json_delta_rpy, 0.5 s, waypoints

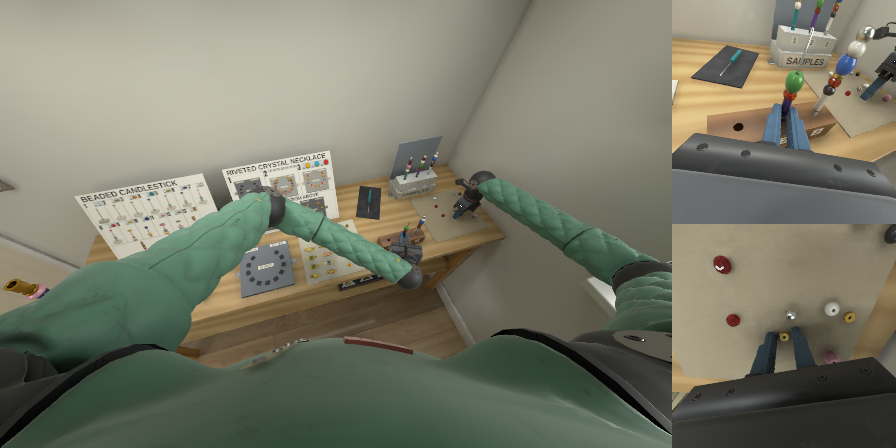R 725 -590 17, 0 0 -100, 53 -85 0, 23. L 589 -297 71, 92 -20 -33, -21 -98 0, 10. Base. Camera 135 -11 847, 56 -2 -83, -4 -100 0

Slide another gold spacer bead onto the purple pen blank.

{"right": {"position": {"x": -0.2, "y": -1.0, "z": -0.7}, "grip": 0.08}, "left": {"position": {"x": 0.0, "y": 0.2, "z": -1.6}, "rotation": {"roll": 0.1, "pitch": 0.3, "yaw": 0.0}, "grip": 0.00}}
